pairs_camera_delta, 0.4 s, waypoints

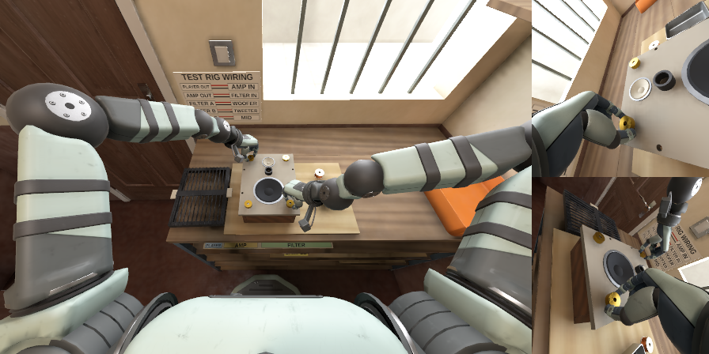R 79 82 562, 0 57 82, -64 -63 44, 10, tips 14 24 104, 13 56 105, 5 37 55, -8 34 49. L -57 -76 673, -1 58 82, -72 56 -41, 10, tips 13 -23 104, 13 -55 105, 6 -36 53, -9 -35 49. Base. Head 0 55. Camera 635, 0 -57 -82

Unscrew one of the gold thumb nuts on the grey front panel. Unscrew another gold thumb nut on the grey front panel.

R: position x=+1 y=+1 z=+0 rotation rx=+0.1 ry=-25.0 rz=-35.7 grip=-10 thumb thumb_x=+0 thumb_y=+13 thumb_z=-4 index index_x=+2 index_y=-14 index_z=-4 middle middle_x=+0 middle_y=+1 middle_z=-1 ring ring_x=+0 ring_y=+1 ring_z=-1 | L: position x=+1 y=+0 z=-1 rotation rx=+0.2 ry=-25.1 rz=-35.0 grip=-10 thumb thumb_x=+2 thumb_y=-13 thumb_z=-3 index index_x=+2 index_y=+14 index_z=-4 middle middle_x=+0 middle_y=-1 middle_z=-1 ring ring_x=+0 ring_y=-1 ring_z=-1 | base forward=+0 left=+0 turn_left=+0.0
